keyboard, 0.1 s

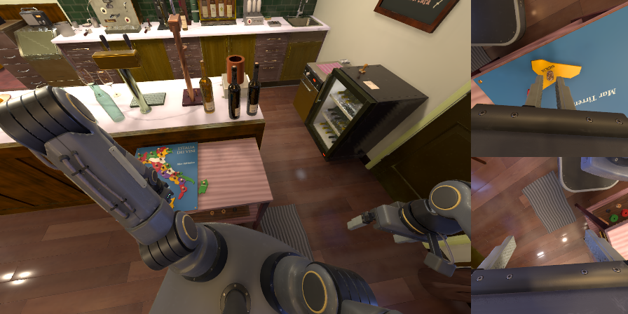R 391 479 89, 0 100 0, -96 0 28, 110. L -324 714 269, 0 100 0, -93 0 37, 19. Base. Camera 766, 0 81 59, 100 0 0

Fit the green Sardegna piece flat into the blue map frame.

L> d11 r2 w7 z8
